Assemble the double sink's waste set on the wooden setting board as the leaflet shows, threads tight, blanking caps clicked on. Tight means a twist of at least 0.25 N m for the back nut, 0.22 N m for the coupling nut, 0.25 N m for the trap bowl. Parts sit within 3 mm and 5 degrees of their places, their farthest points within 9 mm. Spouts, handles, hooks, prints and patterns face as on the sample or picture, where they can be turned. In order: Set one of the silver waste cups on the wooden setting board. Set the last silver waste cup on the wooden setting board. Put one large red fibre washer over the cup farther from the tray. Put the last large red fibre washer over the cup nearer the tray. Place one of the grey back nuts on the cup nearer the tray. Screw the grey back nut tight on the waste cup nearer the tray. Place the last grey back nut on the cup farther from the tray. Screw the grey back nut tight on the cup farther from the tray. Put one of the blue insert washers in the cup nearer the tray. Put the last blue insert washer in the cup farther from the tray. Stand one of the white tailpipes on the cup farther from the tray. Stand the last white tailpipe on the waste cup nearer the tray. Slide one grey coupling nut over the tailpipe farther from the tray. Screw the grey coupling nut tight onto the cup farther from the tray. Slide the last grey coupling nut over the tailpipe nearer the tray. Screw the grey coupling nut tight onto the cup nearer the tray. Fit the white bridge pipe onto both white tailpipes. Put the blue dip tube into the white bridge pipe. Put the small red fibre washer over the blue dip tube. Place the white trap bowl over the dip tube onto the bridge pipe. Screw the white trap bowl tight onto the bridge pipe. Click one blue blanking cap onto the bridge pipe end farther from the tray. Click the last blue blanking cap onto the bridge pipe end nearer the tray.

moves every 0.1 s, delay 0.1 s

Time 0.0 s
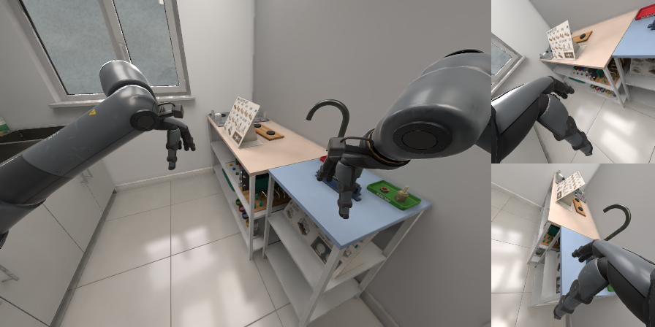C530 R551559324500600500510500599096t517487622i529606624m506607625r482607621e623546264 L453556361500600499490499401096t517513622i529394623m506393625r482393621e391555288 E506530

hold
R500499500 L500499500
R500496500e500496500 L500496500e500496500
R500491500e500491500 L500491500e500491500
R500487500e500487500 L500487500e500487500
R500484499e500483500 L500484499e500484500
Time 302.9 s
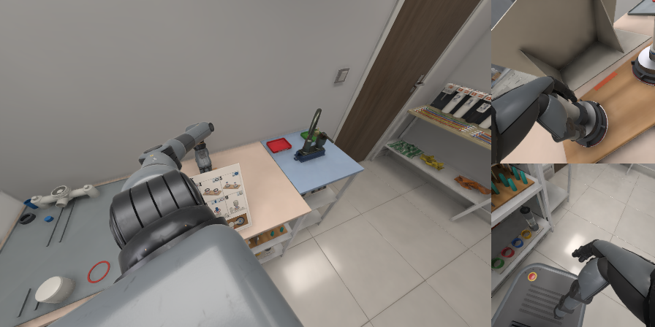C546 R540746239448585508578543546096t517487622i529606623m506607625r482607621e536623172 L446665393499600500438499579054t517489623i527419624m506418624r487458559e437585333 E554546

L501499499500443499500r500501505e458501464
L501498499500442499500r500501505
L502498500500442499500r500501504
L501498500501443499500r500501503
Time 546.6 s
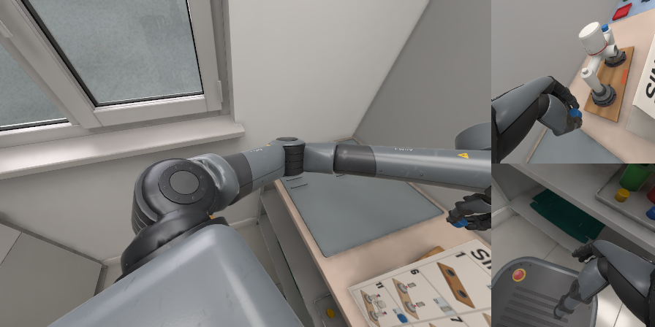C546 R539746239448585508578543546096t517487622i529606623m506607625r482607621e536623173 L637594292499600500405499531016t517470623i525439624m506437624r486458557e532570325 E554546

L532483459500509499500
L531484461500508499500i499513496
L528487465500507499500
L521495473500506499500
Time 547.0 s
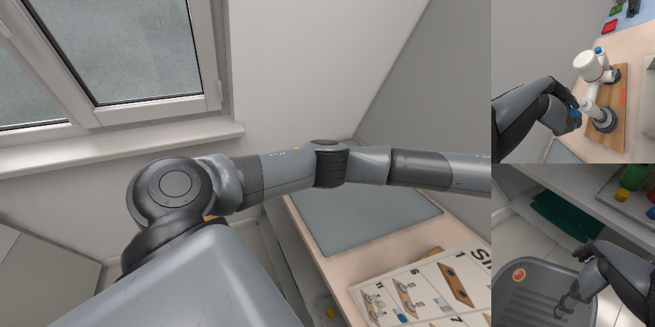C546 R539746239448585508578543546096t517487622i529606623m506607625r482607621e536623173 L650588276499600500410499543015t517470623i525439625m506437624r486458557e545559309 E554546

L512507484
L505512494499501500500
L502509500t502485496i499510497m500507498
L501504501500500499500t502486496m500506498
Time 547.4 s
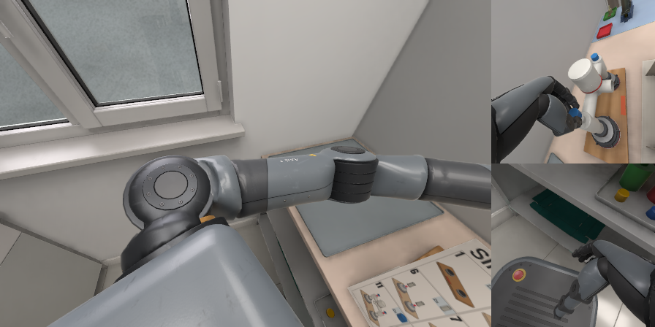C546 R539746239448585508578543546096t517487622i529606623m506607625r482607621e536623173 L654591271499600500411500546016t517470623i525439625m506437624r486458557e547557302 E554546

hold
hold
L500500500
hold
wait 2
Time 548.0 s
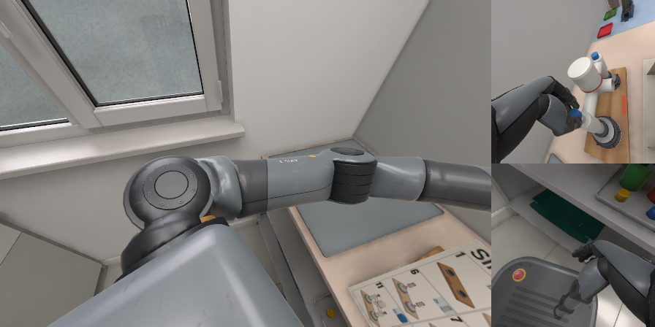C546 R539746239448585508578543546096t517487622i529606623m506607625r482607621e536623173 L654591271500600500411500546016t517470623i525439625m506437624r486458557e547558302 E554546

L499500500
hold
hold
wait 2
L500499498500501500500e502492502
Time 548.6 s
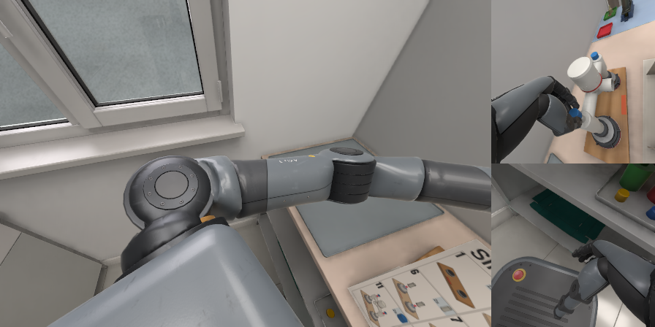C546 R539746239448585508578543546096t517487622i529606623m506607625r482607621e536623173 L654591271500600500411500546016t517470623i525439625m506437624r486458557e547558303 E554546

L501498496e501484504
L500499497e501481507
L499501500e499481509
L499501503e499482508
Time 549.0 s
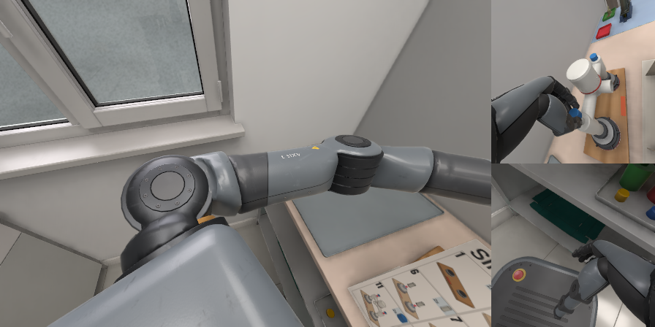C546 R539746239448585508578543546096t517487622i529606623m506607625r482607621e536623173 L654591270500600500412500547016t517470623i525439625m506437624r486458557e547551305 E554546

L500500504500499500500e499489504
hold
hold
L500496502496500500500
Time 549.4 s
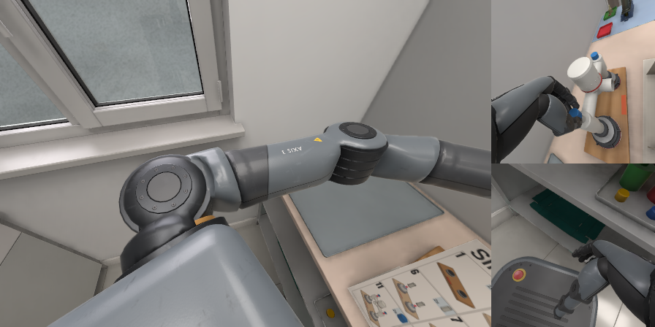C546 R539746239448585508578543546096t517487622i529606623m506607625r482607621e536623173 L654591271500600500411500546016t517470623i525439625m506437624r486458557e547548306 E554546

L499492504493500499500
L499496504494500498500
L499504502496500499500
L500505500
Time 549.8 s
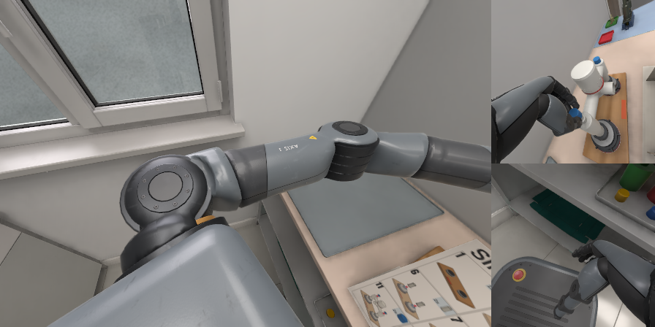C546 R540746239448585508578543546096t517487622i529606623m506607625r482607621e536623173 L654590272502600492411505545016t517470623i525439625m506437624r486458557e546550309 E554546

L501503499499500500500
L500501499
hold
L500500501
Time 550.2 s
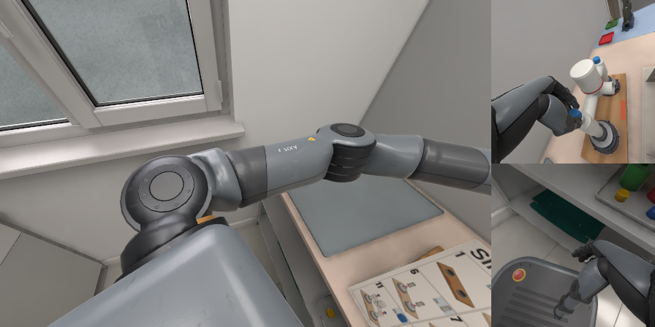C546 R539746239448585508578543546096t517487622i529606623m506607625r482607621e536623173 L654591272502600491411506545016t517470623i525439625m506437624r486458557e545550310 E554546

hold
hold
hold
Lt501486496i499510496
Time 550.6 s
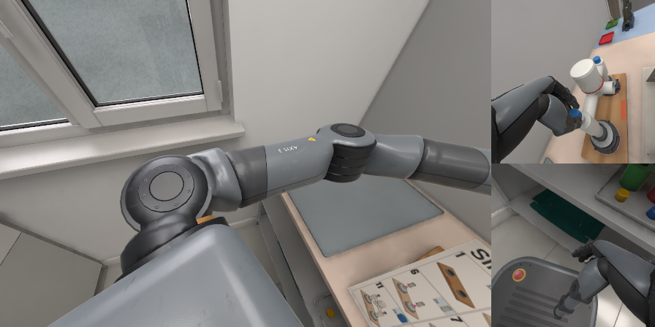C546 R539746239448585508578543546096t517487622i529606623m506607625r482607621e536623173 L654591272502600491411506545016t517470623i525439625m506437624r486458557e545550309 E554546

L499501500
L500503499
L501505499499500500500
L500505499
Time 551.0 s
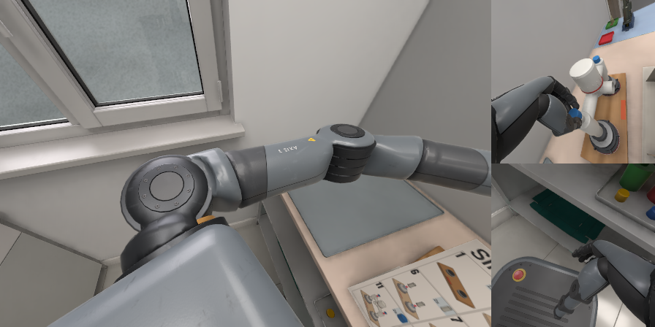C546 R539746239448585508578543546096t517487622i529606623m506607625r482607621e536623173 L654592272502600491411506545016t516471623i525439624m506437624r486458557e546551309 E554546

L500505500
L500505501
L500505500
L500505500
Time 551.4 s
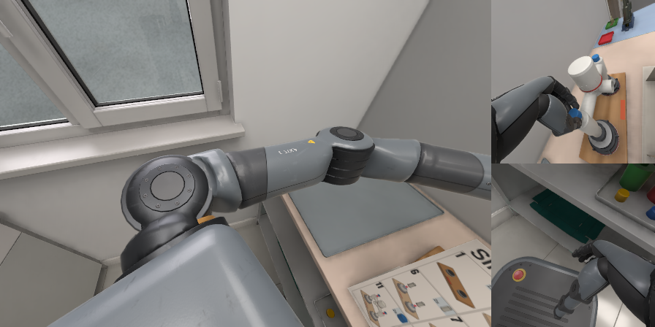C546 R539746239448585508578543546096t517487622i529606623m506607625r482607621e536623173 L654595272502600490411506545016t516471623i525439624m506437624r486458557e546552309 E554546

L500505500
L500505500
L500504500
L500504500
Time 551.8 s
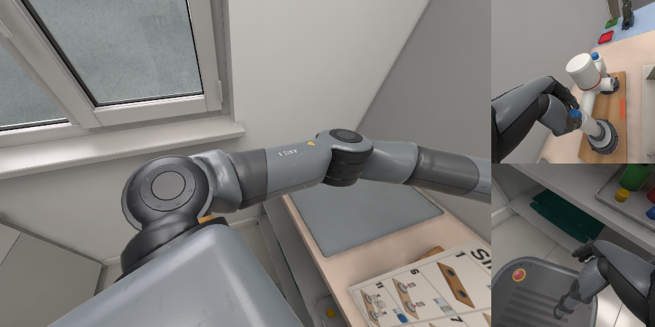C546 R539746239448585508578543546096t517487622i529606623m506607625r482607621e536623173 L654597272502600490411506545016t516471623i525439624m506437624r486458557e545553309 E554546

L500504500
hold
Lt503484496i499510497m500507497
Lt503482495i499511496m500508497
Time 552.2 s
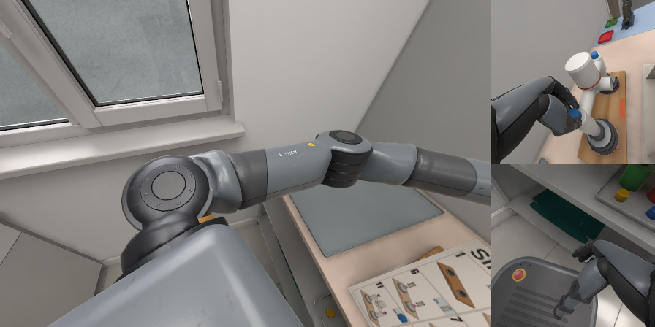C546 R540746239448585508578543546096t517487622i529606623m506607625r482607621e536623173 L654597272502600490411506545016t516471623i525439624m506437624r486458557e546554309 E554546

Lt504480494i499512496m500509496
L499502500t505467486i498519492m500515493
L500505500t507459479i498524489m500520490
L500507500t507458479
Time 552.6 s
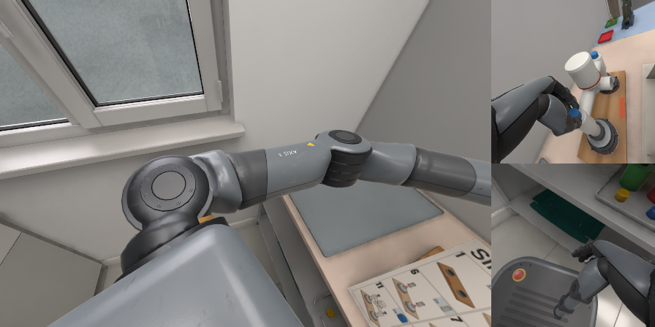C546 R540746239448585508578543546096t517487622i529606623m506607625r482607621e536623173 L654598272502600490411506545014t516470623i525440624m506438624r486458557e546554309 E554546

L500508500t507458479i498525489m500520490
L500511500
L500513500m500521490
L500515500
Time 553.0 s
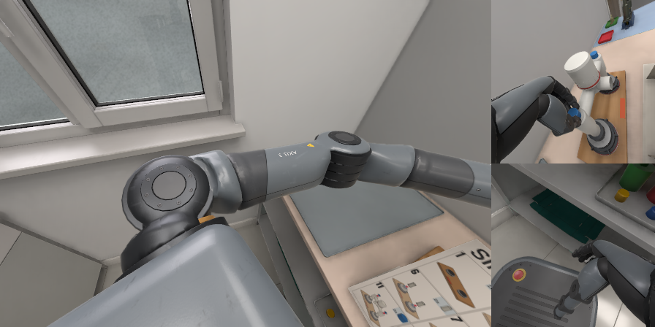C546 R540746239448585508578543546096t517487622i529606623m506607625r482607621e537623173 L655598272503599490411507545014t515469623i525440624m506438624r486458557e546555309 E554546

L501517500t508457477i498523489
L501519501
L501521500
L501523500
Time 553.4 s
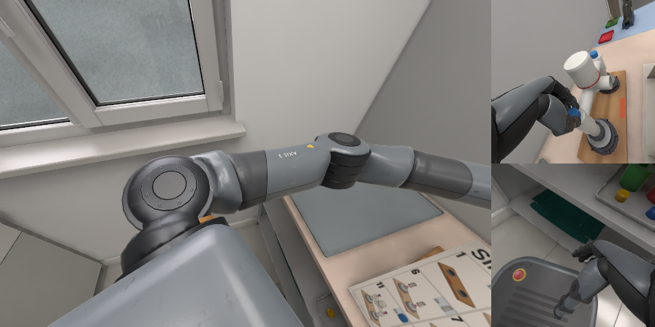C546 R541746240448585509578543546096t517487622i529606623m506607625r482607621e538623174 L655599272504599490411508545014t515469623i525440624m506437624r486458557e547555309 E554546

L502525500
L502526501
L505503501500500501500
hold
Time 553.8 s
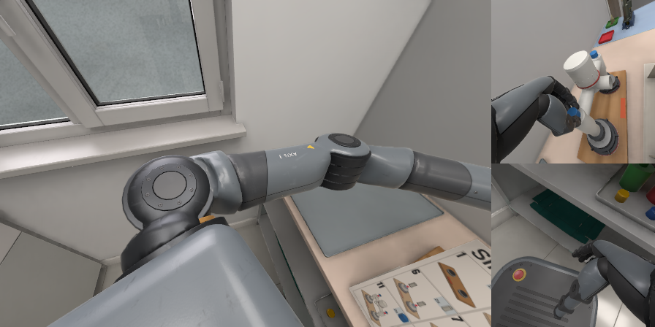C546 R541746240448585509578543546096t517487622i529606623m506607625r482607621e538623174 L655598272504600491411507545014t515469623i525440624m506437624r486458557e547555309 E554546

hold
hold
hold
hold
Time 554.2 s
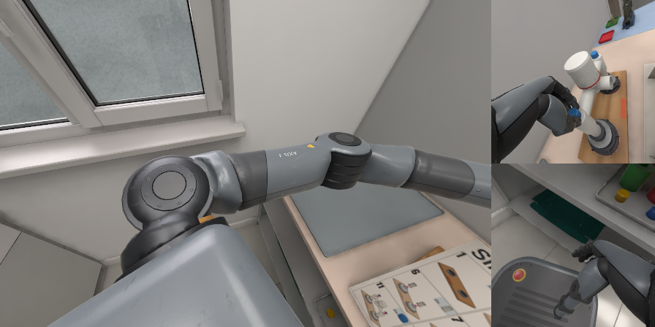C546 R540746240448585509578543546096t517487622i529606623m506607625r482607621e537623173 L655598272504599491411507545014t515469623i525440624m506438624r486458557e546555309 E554546

L501503500t506463482i498520492m500518491
L499501500500500500500t502483495i499509497m500508497
L500500500t500501500i500499500m500500501
L501498500t500501500m500499500
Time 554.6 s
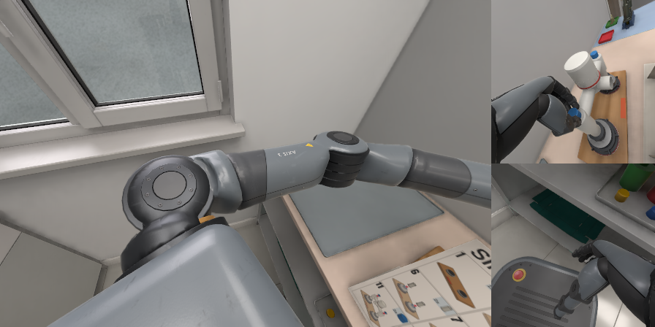C546 R540746239448585508578543546096t517487622i529606623m506607625r482607621e536623173 L654598272503599491411507545016t515471623i525439625m506437625r486458557e545555310 E554546

L500489500t500501500i500498500m500498500
L500476500t500501499m500498499
L500462500t500504499i500496499m500496499
L499454500t501509500i501490500m500490500r500501505
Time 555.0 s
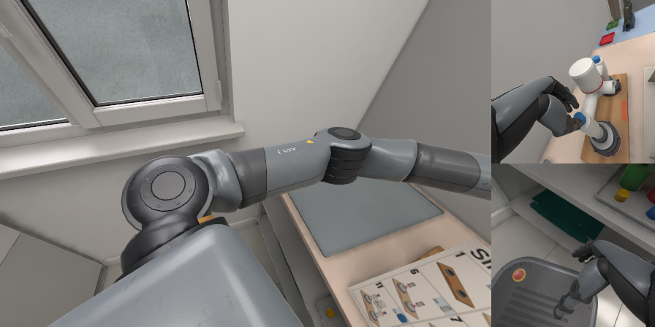C546 R539746239448585508578543546096t517487622i529606623m506607625r482607621e536623173 L654589272503599491411507545021t515473623i525437624m506434624r486458557e545551309 E554546

L495452500t501513500i501485500m500486500e499476502
L489456500t501515501i502482501m500483501r500501505e495477510
L481468501i501487500r500501505
L475480502m500494500r500501505
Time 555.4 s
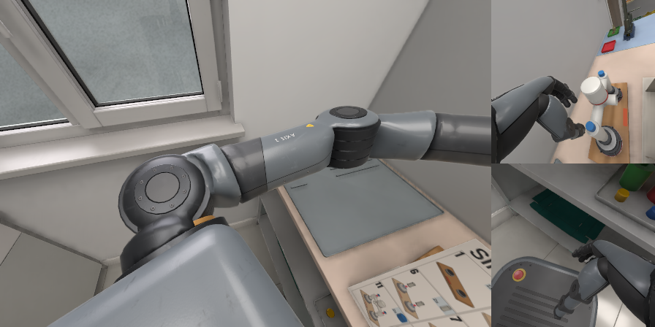C546 R539746239448585508578543546096t517487622i529606623m506607625r482607621e536623173 L650570272504599491411508545055t516489623i527418625m506417625r487459563e543542314 E554546

L477490502t500503500
L483494501
L491498500r500500501
L497500499
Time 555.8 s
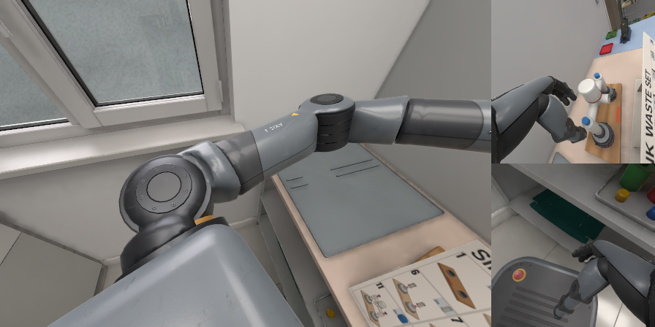C546 R540746239448585508578543546096t517487622i529606623m506607625r482607621e536623173 L643567272504599490411508545060t516491623i527415625m506415625r487460566e539542321 E554546

hold
hold
hold
hold
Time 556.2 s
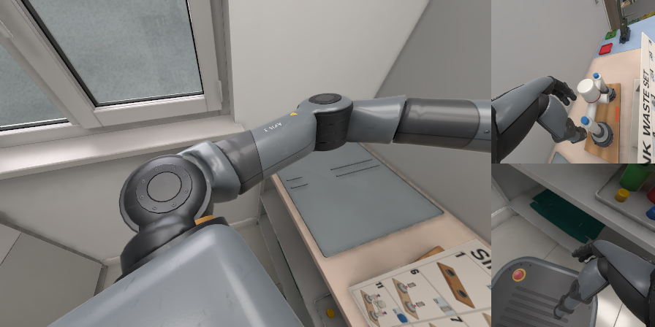C546 R539746239448585508578543546096t517487622i529606623m506607625r482607621e536623173 L642567272503599490411507545060t516491623i527415625m506415625r487460567e539542321 E554546

hold
hold
hold
hold
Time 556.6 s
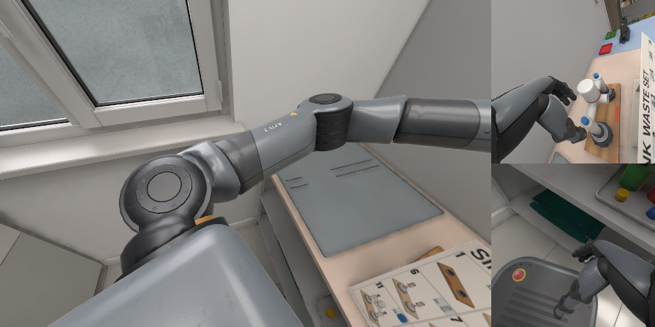C546 R539746239448585508578543546096t517487622i529606623m506607625r482607621e536623173 L642567272503599490411507545060t516491623i527415625m506415625r487460567e539542321 E554546

done
